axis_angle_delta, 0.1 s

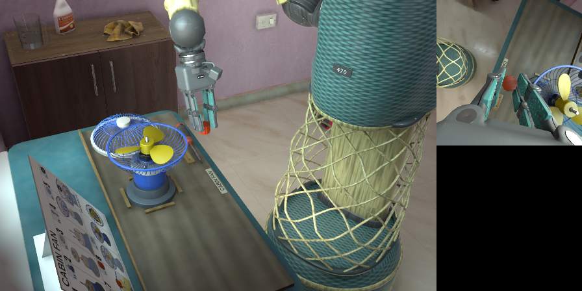R 643 -137 194, 10 32 -94, 95 -30 0, 26. Camera 1384 551 864, -61 -53 -59, -66 75 2

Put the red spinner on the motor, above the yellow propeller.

position: 1.8 -0.9 2.6; rotation: 0.00 0.00 1.00 20.5; gripper: 0.0
